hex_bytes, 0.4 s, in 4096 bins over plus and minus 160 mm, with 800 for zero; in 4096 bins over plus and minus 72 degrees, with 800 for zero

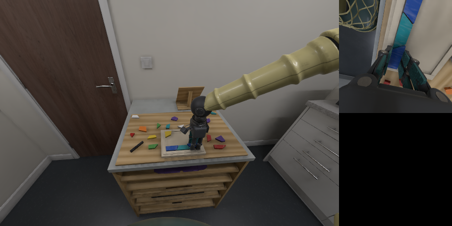R 130 473 388, 0 100 1, -9 -1 100, 26. Base. Camera 532, 0 58 82, 100 0 0

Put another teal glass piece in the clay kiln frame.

7FC801804800800800A1C800800800
